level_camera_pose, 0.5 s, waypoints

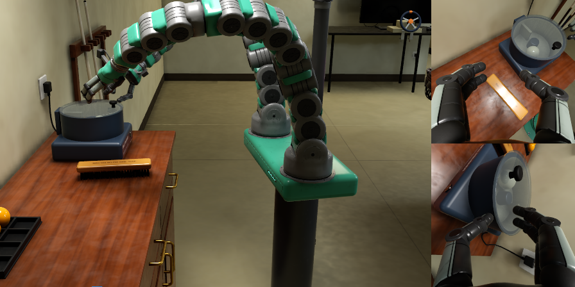R -377 504 1919, -47 57 -67, -42 -81 -40, 33, tips 0 -26 145, 12 25 147, -12 25 146. L -369 414 1581, -57 71 42, 60 0 80, 58, tips 0 38 145, 12 -37 146, -12 -37 147. Camera 693, 0 34 94, 100 0 0
R406626730453557433458419460033t500500500i500500500m500500500 L408603645443571542560500580058t500500500i500500500m500500500

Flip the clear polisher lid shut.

R410622736453557433458419460061t500484500i500516500m500516500
